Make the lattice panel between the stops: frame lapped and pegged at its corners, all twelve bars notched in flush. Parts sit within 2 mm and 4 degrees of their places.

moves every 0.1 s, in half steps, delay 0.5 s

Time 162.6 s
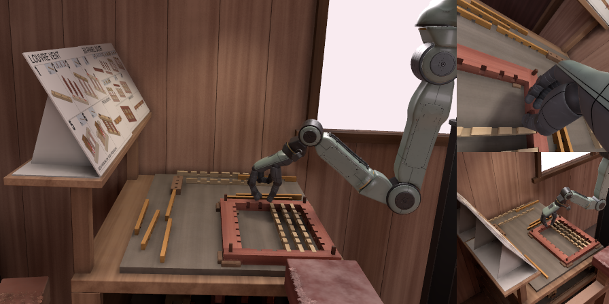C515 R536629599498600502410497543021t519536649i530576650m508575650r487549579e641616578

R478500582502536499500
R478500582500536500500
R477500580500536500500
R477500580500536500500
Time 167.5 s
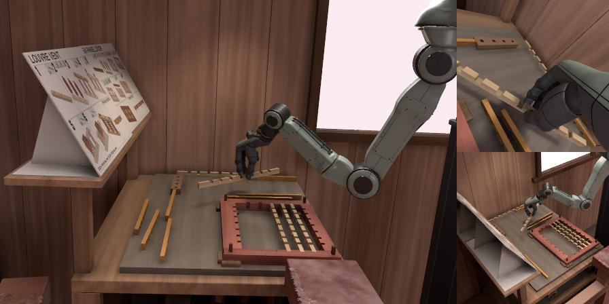C515 R524622631499600500443499582007t519543649i531568651m508569650r487551568e614609589

R513500417497464499500
R514502419497462499500
R516502418498462501500
R516502418498464501500
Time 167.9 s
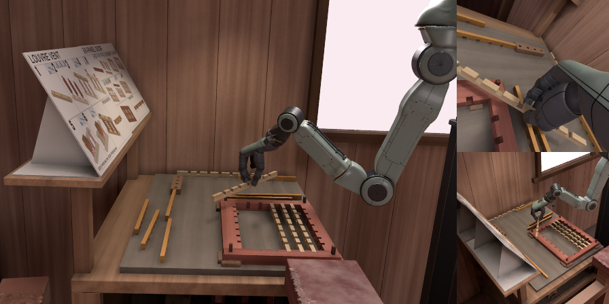C515 R528622611499600501420499560007t519543649i531568651m508569650r487551568e625613582

R516502418499464498500
R514504419499464498500
R513508421498464501500
R513516428498468501500
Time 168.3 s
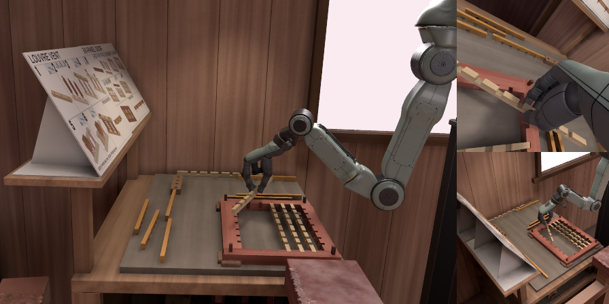C515 R531622595500600500408500538007t519543649i531568651m508569650r487551568e629614580

R509524448497476499500
R505526471497486499500
R502518487
hold
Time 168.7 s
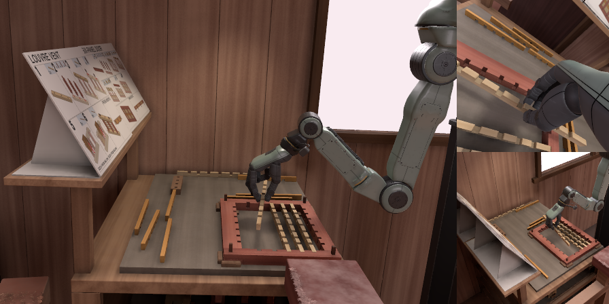C515 R535622577500600501401500512007t519543649i531568651m508569650r487551568e634615577

hold
hold
R501512502497502503500
R501524502493502505500
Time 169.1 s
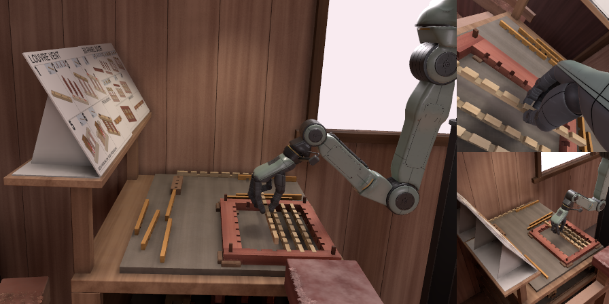C515 R537627567500600500400500496007t519543649i531568651m508569650r487551568e639616576

R500522500495502504500
R500514500
R500510500
R500510500
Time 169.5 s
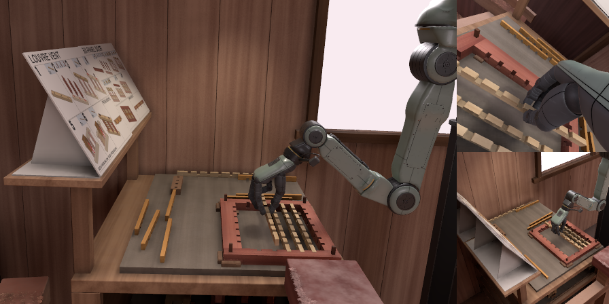C515 R537628567499600499400499497007t519543649i531568651m508569650r487551568e640616577

hold
hold
hold
R500506500
